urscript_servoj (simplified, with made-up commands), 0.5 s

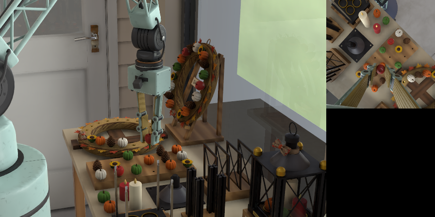R joints 49 48 114 -2 19 7, 491 -530 141, -1 0 -100, 81 58 -1, 31. Torso joints 283. Base. Camera -1123 -53 858, 89 -29 -35, -31 -95 1
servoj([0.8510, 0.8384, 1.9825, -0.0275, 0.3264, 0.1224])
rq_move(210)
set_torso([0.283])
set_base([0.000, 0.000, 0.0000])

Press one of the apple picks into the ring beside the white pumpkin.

servoj([0.7269, 0.8991, 1.7881, -0.0104, 0.4574, 0.5753])
rq_move(255)
set_base([0.000, 0.000, 0.0001])
